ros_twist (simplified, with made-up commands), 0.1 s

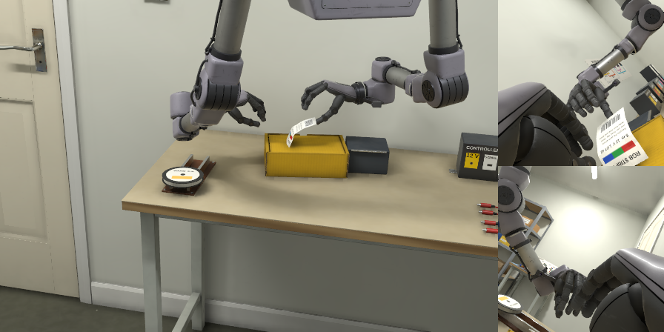R 327 -67 174, 3 76 -65, 19 64 75, 42, tips 15 9 124, 22 66 125, 5 66 125, -13 67 121, -34 74 110. L 358 79 146, -3 -75 -67, 2 67 -75, 6, tips 15 -36 124, 21 -57 125, 5 -58 125, -12 -58 122, -31 -59 109. Base. Camera -1340 654 777, 87 -28 -40, -30 -95 3

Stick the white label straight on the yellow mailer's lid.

right_twist: {linear: {x: -0.014, y: -0.050, z: -0.091}, angular: {x: 0.05, y: -0.03, z: 0.00}}
right_gripper: {position: 0.038}
right_thumb: {thumb_x: 0.000, thumb_y: 0.000, thumb_z: 0.000}
right_index: {index_x: -0.001, index_y: -0.016, index_z: 0.000}
right_middle: {middle_x: 0.000, middle_y: -0.016, middle_z: 0.000}
right_ring: {ring_x: 0.001, ring_y: -0.016, ring_z: 0.000}
right_little: {little_x: 0.003, little_y: -0.013, little_z: 0.000}
left_twist: {linear: {x: -0.006, y: -0.070, z: -0.035}, angular: {x: 0.00, y: 0.00, z: 0.00}}
left_gripper: {position: 0.003}
left_thumb: {thumb_x: 0.000, thumb_y: 0.000, thumb_z: 0.000}
left_index: {index_x: 0.000, index_y: 0.000, index_z: 0.000}
left_middle: {middle_x: 0.000, middle_y: 0.000, middle_z: 0.000}
left_ring: {ring_x: 0.000, ring_y: 0.000, ring_z: 0.000}
left_little: {little_x: 0.000, little_y: 0.000, little_z: 0.000}
cmd_vel: {linear: {x: 0.000, y: 0.000}, angular: {z: 0.00}}
